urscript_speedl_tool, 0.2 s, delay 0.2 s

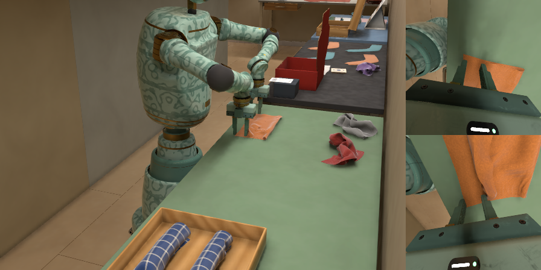R 151 696 1743, 0 100 1, 94 1 -34, 36. L 238 690 1997, -1 100 0, 93 1 -37, 30. Base. Camera 1512, 0 38 93, 100 0 0

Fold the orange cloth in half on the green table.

speedl(in_tool([-0.001, 0.010, -0.003, 0.00, 0.00, 0.00]), a=5) # right
rq_move(185) # right
speedl(in_tool([-0.002, 0.007, 0.015, 0.00, 0.00, 0.00]), a=5) # left
rq_move(186) # left
set_base([0.000, 0.000, 0.00])
